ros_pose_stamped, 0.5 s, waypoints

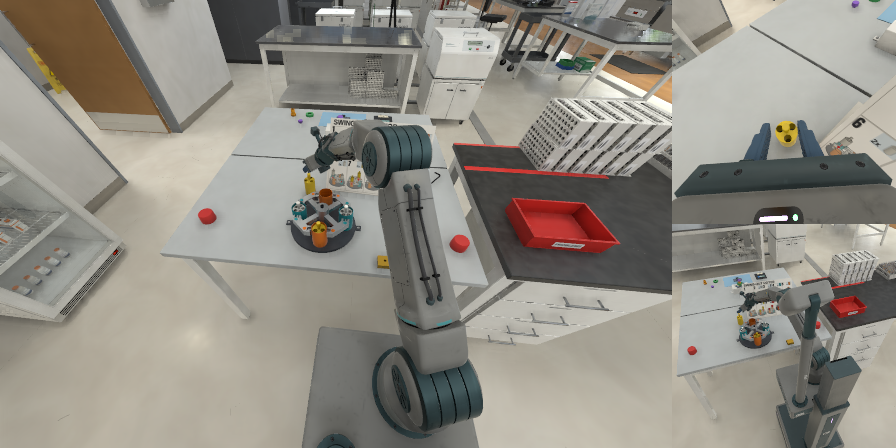R 736 339 150, 47 51 -72, 73 -68 0, 38. Base. Head 6 50. Camera 0 158 689, 64 7 -77, 11 -99 0
pose: {position: {x: 0.7356, y: 0.3391, z: 0.1497}, orientation: {x: -0.849, y: -0.370, z: -0.344, w: 0.152}}
gripper: {position: 0.0379}
base: {forward: 0.0000, left: 0.0000, turn_left: 0.000}
head: {pan: 0.105, tilt: 0.871}

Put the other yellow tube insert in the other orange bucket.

pose: {position: {x: 0.7497, y: 0.3510, z: 0.1004}, orientation: {x: -0.849, y: -0.370, z: -0.344, w: 0.152}}
